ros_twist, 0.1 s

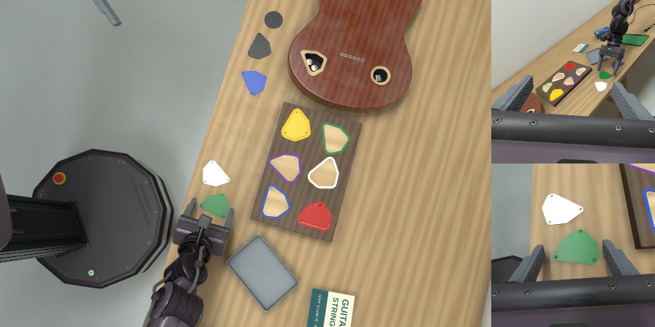R 448 -172 27, 40 52 -75, 79 -61 0, 81. L 478 198 329, 22 -93 -29, -91 -9 -39, 110. Camera 504 -238 993, 6 14 -99, 93 -37 0

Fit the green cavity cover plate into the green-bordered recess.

right_twist: {linear: {x: 0.008, y: 0.000, z: -0.024}, angular: {x: 0.00, y: 0.00, z: 0.00}}
right_gripper: {position: 0.081}
left_twist: {linear: {x: 0.000, y: 0.000, z: 0.000}, angular: {x: 0.00, y: 0.00, z: 0.00}}
left_gripper: {position: 0.110}
